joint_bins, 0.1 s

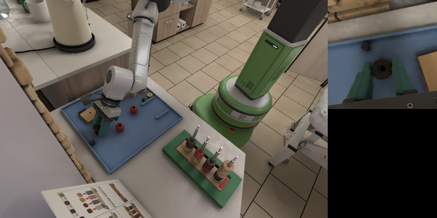R joints 30 77 -127 80 45 -34 -111, 985 69 754, 48 14 -87, 29 -96 0, 33. Torso joints 432. Base. Camera 1004 497 1366, -38 -52 -77, -88 47 11

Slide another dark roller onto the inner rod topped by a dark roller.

130 134 129 135 131 125 128 64 128 128 128 128
